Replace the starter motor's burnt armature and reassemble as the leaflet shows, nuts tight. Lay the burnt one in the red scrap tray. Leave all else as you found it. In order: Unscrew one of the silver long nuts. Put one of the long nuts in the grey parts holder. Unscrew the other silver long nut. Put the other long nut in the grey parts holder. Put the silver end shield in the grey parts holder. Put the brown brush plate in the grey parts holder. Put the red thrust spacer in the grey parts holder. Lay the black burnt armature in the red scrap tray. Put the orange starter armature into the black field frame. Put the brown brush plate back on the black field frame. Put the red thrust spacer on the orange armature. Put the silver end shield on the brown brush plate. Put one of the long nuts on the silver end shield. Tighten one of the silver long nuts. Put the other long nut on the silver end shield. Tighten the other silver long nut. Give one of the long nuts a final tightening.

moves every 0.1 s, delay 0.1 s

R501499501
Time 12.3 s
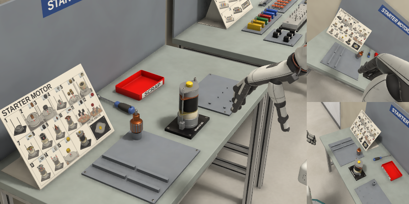C531 R581687551501600500424500565136t521485675i530648677m506649678r482650673l460647646e685629603

B503503501
B509510505
B517519510
R498501501 B526528515
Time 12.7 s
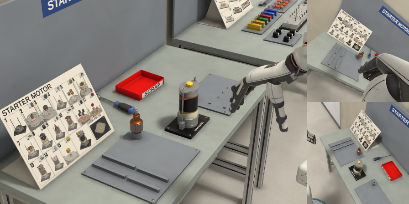C531 R578687549500600500424500565136t521484675i530648677m506649678r482650673l460647646e683629602

B533535519
B537540522
B540544524
B541546524
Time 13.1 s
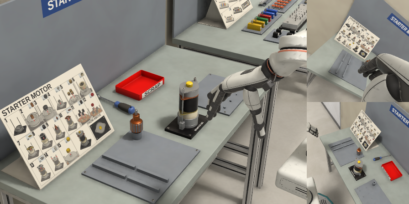C531 R559687539500600500420500560136t521484675i530648677m506649678r482650673l460647646e662629599

B541544523
B538541522
B534537520
B527530516
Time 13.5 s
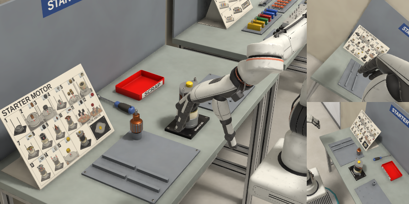C531 R535687525501600500416501553136t521484675i530648677m506649678r482650673l460647646e630629592

B520522512
B512513507
hold
hold
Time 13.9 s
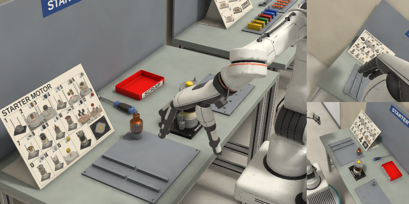C531 R528687520501600500414501551136t521484675i530648677m506649678r482650673l460647646e622629589

hold
hold
hold
hold
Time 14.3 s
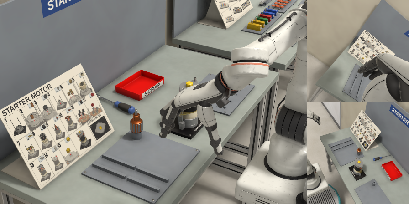C531 R528687520501600500414500552136t521484675i530648677m506649678r482650673l460647646e622629589

hold
R500501501
R500507501e500507500
R501515501e500516500
R501521501e500521500
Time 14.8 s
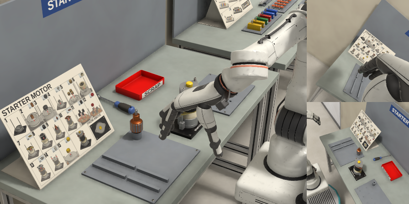C531 R528691520501600500414501552136t521484675i530648677m506649678r482650673l460647646e622632589

R500523501e500521500
R500522501e500520500
R501516502e500520500
R501507502e500514500
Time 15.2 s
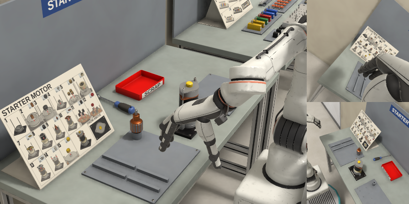C531 R528700521501600500414501552136t521484675i530648677m506649678r482650673l460647646e622641589

hold
hold
hold
hold
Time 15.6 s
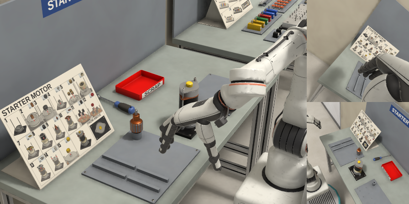C531 R528700521501600500414500552136t521484675i530648677m506649678r482650673l460647646e622643590

hold
Ri499500500m500495500
Ri496500500m500466495r500478502l501493503
Ri494500500m501428470r500439488l503462509
Ri493500499m502426443r503412448l509419487
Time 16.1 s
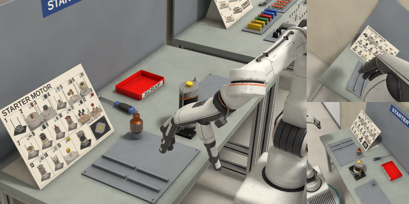C531 R529701521501600500414500552124t521485675i526648677m506611671r482623673l461635651e622643589

Rm503453439r504433425l509417448
Rm502483463r503470442l506450435
Rm501496487r501496475l502489457
Rm500498492r500500495l501503482
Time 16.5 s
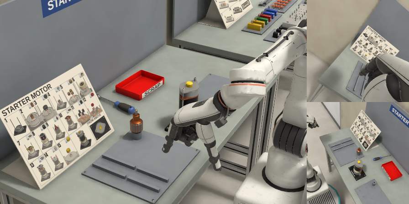C531 R529700521501600500414500552097t521484675i522643678m509563612r486556600l470553592e622643589

R500500501t500501500i499500500m500499494r500501493l501502493
R493499507t500507501i500495500l500501495
R485499515t500512501i500490500r500501496
R475498523t500516501i500489500
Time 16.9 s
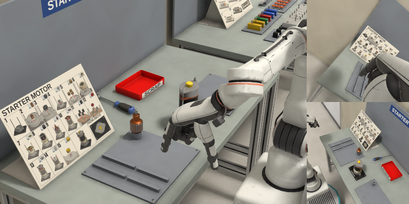C531 R525700523501600500414501551087t522491676i521637678m509562606r486557594l470556585e622643590

R467498530t500513500i500490499
R463497535t500513500i500489500
R463497537t500513500i500488500
R464497538t500513500i500487500
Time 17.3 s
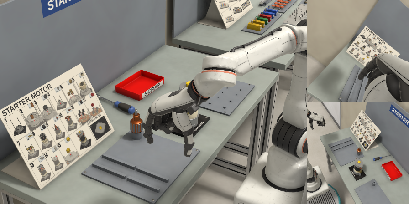C531 R510700537502600500414502551062t522509677i522623678m509562606r486557594l470556585e621643588

R463497539t500511500i500488500
R464497540t500510500i500488500
R466498541t500510500i500488500
R469497543t500509500i500488500
